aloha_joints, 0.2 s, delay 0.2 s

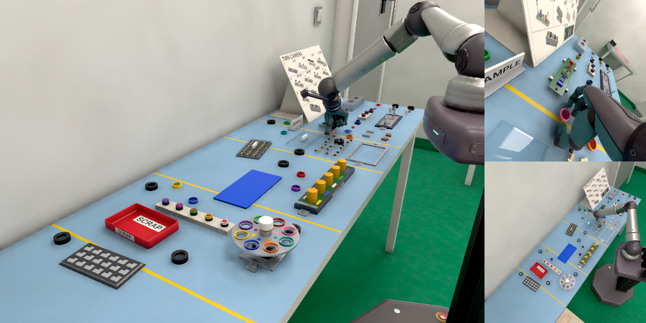R joints 79 80 44 79 70 -62 -57, 356 -519 0, -1 -3 -100, -34 -94 3, 22, tips 17 21 106, 17 72 108, 6 44 75, -10 40 66, -21 39 59. Torso joints 759. Base. Camera 420 962 517, 18 -90 -41, -98 -19 0
[1.375, 1.391, 0.763, 1.379, 1.216, -1.083, -0.996, 0.22, 0.017, 0.021, 0.106, 0.017, 0.072, 0.108, 0.006, 0.044, 0.075, -0.010, 0.040, 0.066, -0.021, 0.039, 0.059, 0.759, 0.000, 0.000, 0.000]

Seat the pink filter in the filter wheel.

[1.376, 1.390, 0.763, 1.379, 1.216, -1.083, -0.996, 0.13, 0.017, 0.026, 0.106, 0.017, 0.064, 0.108, 0.006, 0.044, 0.075, -0.010, 0.040, 0.065, -0.021, 0.039, 0.059, 0.759, 0.000, 0.000, 0.000]
